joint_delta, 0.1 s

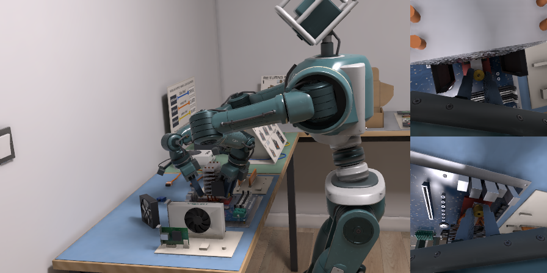R joints 75 1 -97 47 -89 96 -161, 484 -49 49, -35 -18 -92, 47 -88 0, 18. L joints 80 9 -113 108 -132 67 -90, 380 -48 48, 36 -16 -92, -39 -92 1, 20. Torso joints 458. Base. Camera -23 1584 638, 27 -94 -22, -96 -26 -8

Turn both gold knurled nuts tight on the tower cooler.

R500501500500500500501494 L528525478509523417353496 B500500500
